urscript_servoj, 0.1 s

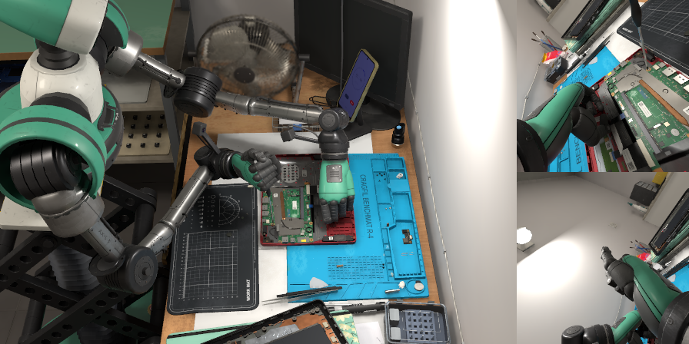R joints 23 4 -62 92 81 97 -3, 473 -18 217, 93 5 37, -1 -99 15, 0, tips 54 100 77, 23 46 56, 5 45 53, -12 42 46, -29 41 43. L joints 53 4 -34 57 60 -81 -68, 555 -10 10, 0 1 -100, 6 100 1, 1, tips 18 -35 106, 18 -59 108, 7 -43 74, -10 -40 65, -21 -39 59. Torso joints 226. Base. Camera 439 -1183 1246, -2 73 -68, 100 -3 -6
servoj([0.4023, 0.0663, -1.0803, 1.6076, 1.4205, 1.6866, -0.0458]) # right
rq_move(255) # right
set_thumb([0.054, 0.100, 0.077]) # right
set_index([0.023, 0.046, 0.056]) # right
set_middle([0.005, 0.045, 0.053]) # right
set_ring([-0.012, 0.042, 0.046]) # right
set_little([-0.029, 0.041, 0.043]) # right
servoj([0.9317, 0.0647, -0.5960, 1.0003, 1.0396, -1.4191, -1.1922]) # left
rq_move(253) # left
set_thumb([0.018, -0.035, 0.106]) # left
set_index([0.018, -0.059, 0.108]) # left
set_middle([0.007, -0.043, 0.074]) # left
set_ring([-0.010, -0.040, 0.065]) # left
set_little([-0.021, -0.039, 0.059]) # left
set_torso([0.226])
set_base([0.000, 0.000, 0.0000])

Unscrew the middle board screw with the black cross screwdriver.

servoj([0.4035, 0.0653, -1.0789, 1.6081, 1.4217, 1.6858, -0.0465]) # right
set_thumb([0.055, 0.100, 0.077]) # right
set_index([0.023, 0.048, 0.055]) # right
set_middle([0.005, 0.047, 0.052]) # right
set_ring([-0.013, 0.043, 0.045]) # right
set_little([-0.029, 0.042, 0.044]) # right
servoj([0.9308, 0.0621, -0.6001, 0.9855, 1.0349, -1.4133, -1.1982]) # left
rq_move(248) # left
set_index([0.017, -0.062, 0.111]) # left
set_middle([0.006, -0.044, 0.075]) # left
set_ring([-0.010, -0.040, 0.066]) # left
set_little([-0.021, -0.038, 0.059]) # left
